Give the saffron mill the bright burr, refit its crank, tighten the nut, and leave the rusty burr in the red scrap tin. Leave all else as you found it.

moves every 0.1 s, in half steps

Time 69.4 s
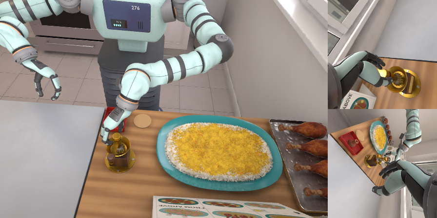C548 R415630375493590456597496477035t513516604i518563606m504563605e345607447 L471646349500600499562501579038t514485604i518435605m503435605e551595402

hold
L501496501
hold
L503496503500492500500t500497500i500503500m500502500
L501498501500454500500t500495500i500505500m500505500
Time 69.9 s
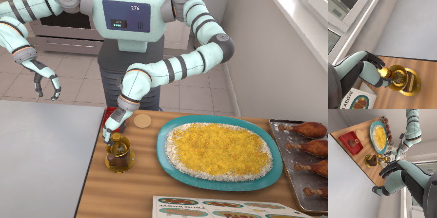C548 R415630375493590456597496477035t513516604i518563606m504563605e345607447 L471646349500600500560500580039t513486604i518435605m503435605e552595402

L501498501500422500500
L503496500500442500500t500496500i500505500m500505500
L503496500500478500500t500497500i500505500m500505500
Lt500497500i500505500
L506498503t499497500i500505500m500504500
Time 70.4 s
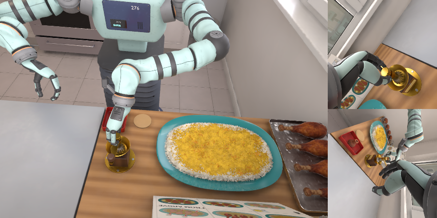C548 R415630375493590456597496477035t513516604i518563606m504563605e345607447 L472646349500600500525500597025t513480604i518443605m503443605e547592401

Lt499497500i500505500m500505500
Lt500496500i500500499
Lt500499500i500500499m500505500
Lt500496499i500505499m501501499
Lt501487497i499511498m501503499
Lt501483495i499514496m501505497
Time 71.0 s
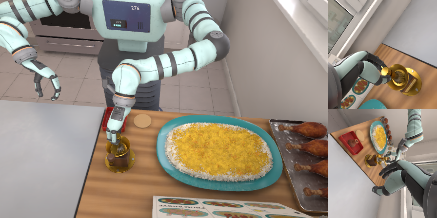C548 R415630375493590456597496477035t513516604i518563606m504563605e345607447 L472646349500600500525500597020t513478604i518445605m504446605e547592401

Li499513496
Lt501484495i499513496m500506498
Lt501483495i499514496m500506498
L503496503500508500500
L503496503500542500500t502482495
L503496503500578500500t502480493i499516495m500507497
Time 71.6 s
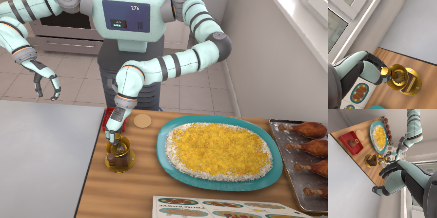C548 R415630375493590456597496477035t513516604i518563606m504563605e345607447 L472646349501600501538499592019t514477604i518445606m503447605e549593401

L503496503500596500500t501478492i499517494m501508497
L503496500500600503500t499478492
L500496500500600503500i499519493
L500496503499594501500t497479492
L499496504499558501500t495485495i500514495m500503499
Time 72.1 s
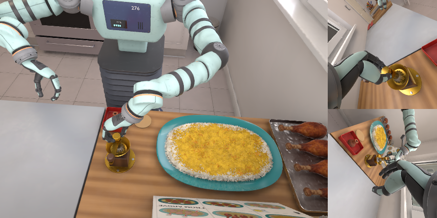C548 R415630375493590456597496477035t513516604i518563606m504563605e345607447 L472646348501600500596499527017t517476604i517445606m504449604e549602402

L500494506499520501500i500515495
L501494507500504500500t496482494i500516495
L500494506500502500500t497479492i500518494m500504498
Lt497478492
Li500518493
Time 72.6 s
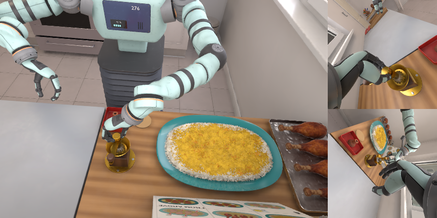C548 R415630375493590456597496477035t513516604i518563606m504563605e345607447 L472646348500600500598500518016t515476604i517445606m503450604e547603401

L501494504499504499500
L501494504499528499500
L501494504500552500500
L500494506500562500500t496479492i501519493
L500494506499560499500
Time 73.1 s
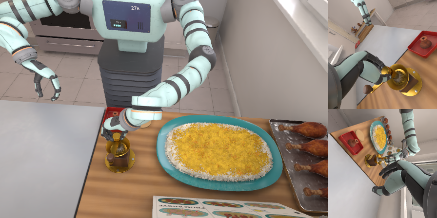C548 R415630374493590456597496477035t513516604i518563606m504563605e345607447 L472647348499600501598501481016t515476604i517444606m503450604e539604400

L500494506499538499500
L501494507499516499500
Lt495478491m501502499
hold
L503496506500500500500
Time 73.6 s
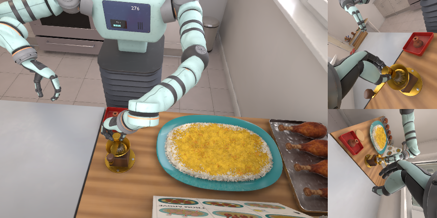C548 R415630375493590456597496477035t513516604i518563606m504563605e345607447 L471647348499600500595501470016t515476604i518444606m503450604e533604400

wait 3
L503494506499502499500t495481493i499516494m500502499
L501494507t497492498i500507498m500501500
Lt500501500i500499500m500499500
L503494506499502499500t500501500
L503492506t500501500i500498500m500498500
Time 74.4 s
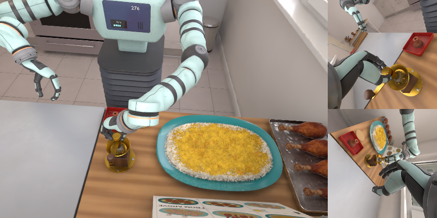C548 R415630375493590456597496477035t513516604i518563606m504563605e345607447 L471646348499600500595501469021t515479604i518443606m503448605e533604400

L503494506499494499500t500501500i500498500m500498500
L503494503500454497500t500503500i500496500m500495500
L504496501501414499500t499506500i500494500m500489500
L506496503499398501500t498506500i500496500m500491500
L504498504499394501500t498503500
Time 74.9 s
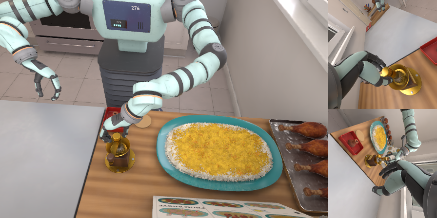C548 R415630375493590456597496477035t513516604i518563606m504563605e345607447 L472646348501600500597499523033t514484605i518437606m503439605e547603401

L501496504499394501500t499500500
L501496504499394501500
L500496503501394501500
L500496503500400503500
L501496501497438500500
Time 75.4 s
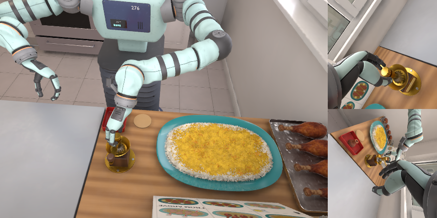C548 R415630375493590456597496477035t513516604i518563606m504563605e345607447 L472646349500600500530500596035t513484605i518437606m503437605e548592401

L501494501497478500500
hold
hold
hold
L501498501
hold
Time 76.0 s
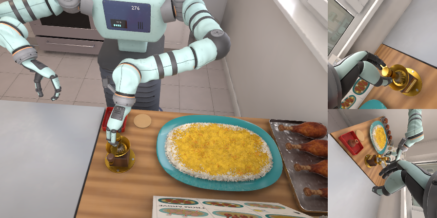C548 R415630375493590456597496477035t513516604i518563606m504563605e345607447 L472646349500600500525500597035t513484605i518437606m503437605e547591401

L503500500
hold
L503498503
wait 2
Lt500495500i500507500m500504501
L501498504
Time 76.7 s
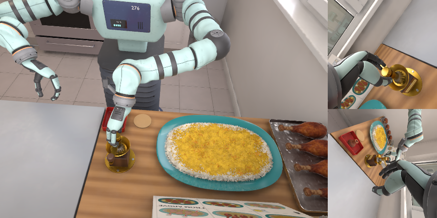C548 R415630375493590456597496477035t513516604i518563606m504563605e345607447 L472646349500600500525500597033t513483605i518438606m503438605e547591401

Lt500495500i500507499m500505500
Lt499496500i500507500m500506500
Lt499496500i500502500m500506500
Lt500496500m500505500
Lt500501500m500506500
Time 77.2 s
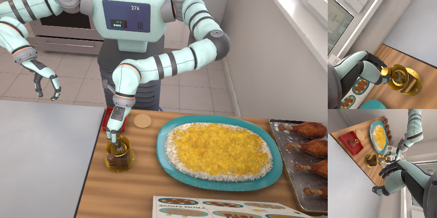C548 R415630375493590456597496477035t513516604i518563606m504563605e345607447 L472646349500600500525500597021t513478605i518443606m503446606e547591401

Lt500495499i499508498m500502499
Lt501486496i499514496m501504498
Lt502477492i499519494m501506497
Lt502475491i499519493m501507497
Lt502476491
Lt501480493i498516494m500506497
L503496503501508499500t501484495i498514496m500505498
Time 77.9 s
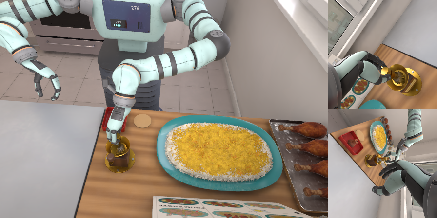C548 R415630375493590456597496477035t513516604i518563606m504563605e345607447 L472646349500600500526500597018t513476604i518445606m503447605e547591401

L503496503501542499500
L503496503500580500500t501483494i499515495
L503496503501596501500t500480493i499517494m501506497
L504496501500598500500t498479492i499518493m501507497
L503496500499600501500t495478492i499519493m501507497
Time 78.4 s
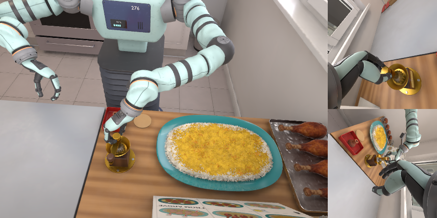C548 R415630375493590456597496477035t513516604i518563606m504563605e345607447 L472646349501600500581499559017t518475604i517444606m503448605e552597402

L500496503500594503500
L500494506500560503500t493479492i501521492m501504498
hold
R501496507500500500500 Lt491478491i502520492m501501499
hold
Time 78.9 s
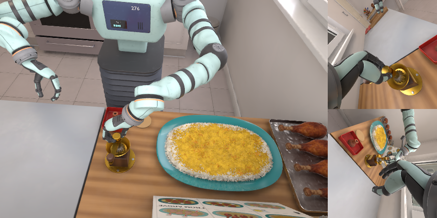C548 R415630375493590456597496477035t513516604i518563606m504563605e345607447 L472647348500600500598500519016t518475604i516443606m504451604e548602402

R501496504 L501496504500500500500
Lt490479491i501521493
hold
hold
Lt503485495m500503499
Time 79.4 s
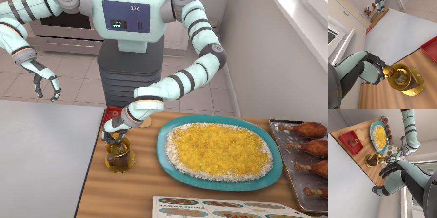C548 R415630374493590457597496477035t513516604i518563606m504563605e345607447 L471647347499600500598501519000t504462598i520447606m504452603e547603401

Lt510490497
Lt510494499i497516494
hold
L507496516t509496499i498514494m500501499
L504496516499502499500t509508503i500504498m499493501
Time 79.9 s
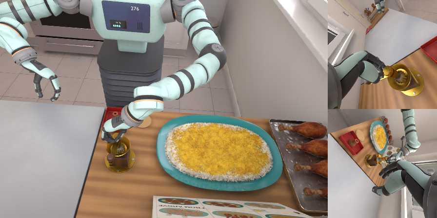C548 R415630374493590456597496477035t513516604i518563606m504563605e345607447 L471646347499600500598501519000t504460598i517447606m504451603e547603401

L503496517500504497500t507526506i501487500m499480502
L504494516t505536506i500477500m500474502
Lt509536504i500476500m500479501
Lt508522500i500486499
L500492500t505508500
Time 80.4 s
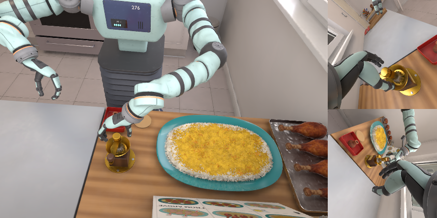C548 R415630375493590456597496477035t513516604i518563606m504563605e345607447 L472646349500600500599500517063t512499604i518423605m503425605e547602402

L499470499t502500500i500501500
L506448503i500501500
L518428513494496500500
L536424526489490503500
L560440542482484504500
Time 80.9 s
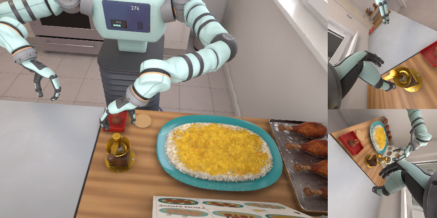C548 R415630375493590456597496477035t513516604i518563606m504563605e345607447 L477630352499600494597502522062t513498604i518424605m503424605e554595403

L579460552477480505500
L586472556474480505500
L588476559474478505500
L586476559474478505500
L579478555476480507500
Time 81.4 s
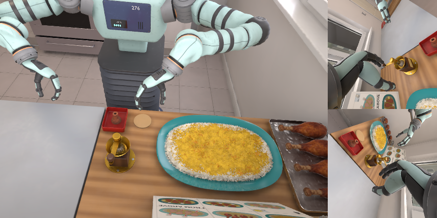C548 R415630375493590456597496477035t513516604i518563606m504563605e345607447 L500623366498595468590516540062t513498604i518424605m503424605e584589422

L563482545482484504500
L543488533487488501500
L521494516
hold
L500498500
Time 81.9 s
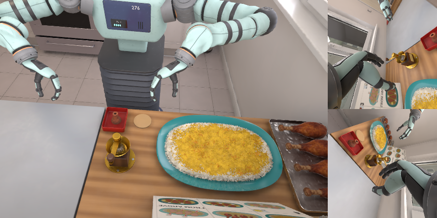C548 R415630375493590456597496477035t513516604i518563606m504563605e345607447 L508621371499592461587520545062t513498604i518424605m503424605e593585434

hold
hold
L501496504499500501500
hold
L500496503
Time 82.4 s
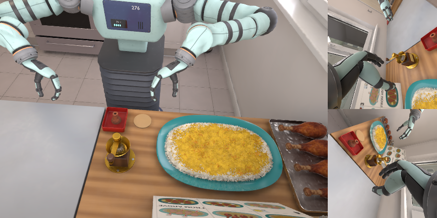C548 R415630375493590456597496477035t513516604i518563606m504563605e345607447 L508621371498592461587521545062t513498604i518424605m503424605e593585434

hold
hold
hold
hold
hold
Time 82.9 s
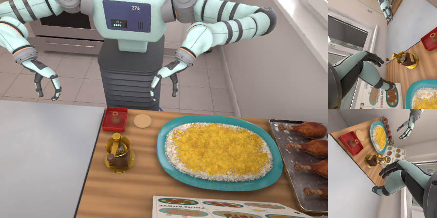C548 R415630375493590456597496477035t513516604i518563606m504563605e345607447 L508621371498592461587521545062t513498604i518424605m503424605e593585434

hold
hold
hold
hold
hold
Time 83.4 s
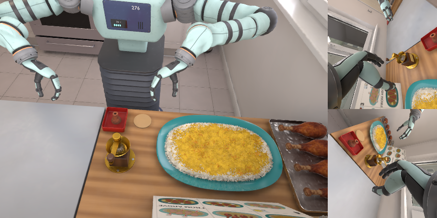C548 R415630375493590456597496477035t513516604i518563606m504563605e345607447 L508621371498592461587521545062t513498604i518424605m503424605e593585434

done
